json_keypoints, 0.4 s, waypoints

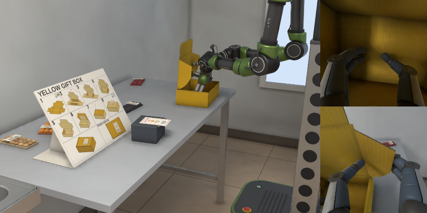R 571 -139 176, 94 21 -26, 22 -98 0, 42, tips 0 -29 145, 12 28 146, -12 32 147. L 489 24 22, 26 9 -96, 11 -99 -7, 37, tips 0 26 145, 12 -28 146, -12 -28 147. Base. Camera -236 1911 632, 43 -85 -31, -89 -45 0
{"right": {"points": [457.4, -164.6, 206.9, 563.9, -109.1, 176.0, 577.3, -169.4, 176.0], "thumb": [0.0, -28.7, 145.3], "index": [11.5, 28.5, 146.4], "middle": [-11.5, 31.8, 147.1]}, "left": {"points": [458.2, 12.8, 137.5, 492.2, -4.5, 20.1, 485.6, 52.4, 23.9], "thumb": [0.0, 26.5, 145.3], "index": [11.5, -28.0, 146.3], "middle": [-11.5, -28.1, 146.8]}, "base": [0.0, 0.0, 0.000]}

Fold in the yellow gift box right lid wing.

{"right": {"points": [414.3, -137.2, 207.5, 512.5, -69.1, 176.5, 532.9, -123.0, 176.5], "thumb": [0.0, -28.9, 145.4], "index": [11.5, 27.8, 146.3], "middle": [-11.5, 23.7, 146.2]}, "left": {"points": [457.2, 12.2, 127.3, 491.1, -10.1, 8.7, 482.9, 61.6, 15.0], "thumb": [0.0, 41.7, 148.1], "index": [11.5, -28.1, 146.2], "middle": [-11.5, -28.4, 146.8]}}
